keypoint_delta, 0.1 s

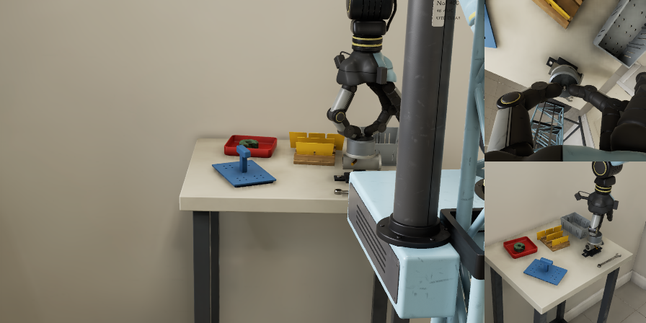R 250 469 1592, 0 100 0, 91 0 42, 10, tips 0 -18 158, 30 124 157, 0 15 160, -30 121 160. Camera 1426, 0 31 95, 100 -1 0

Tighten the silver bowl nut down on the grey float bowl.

R500499499496501499504500502t500500500i500500500m500499500r500504496
